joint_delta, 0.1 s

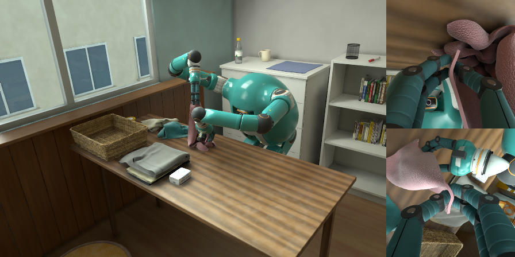R joints 143 60 -65 101 106 -88 32, 506 -22 1034, 30 31 -90, 62 65 43, 0, tips 0 -7 146, 12 5 147, -12 5 148. L joints 114 48 -62 80 -57 99 -6, 481 33 835, -51 -31 -80, 40 -91 10, 0, tips 0 9 147, 12 -7 148, -12 -4 148. Torso joints 284. Base. Camera 1506 1155 1557, -58 -71 -40, -75 65 -6

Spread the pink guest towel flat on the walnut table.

R501501499506495503508501t500519489i500486493m500483491 L500513502518496492511500t500480491i500516492m500516492
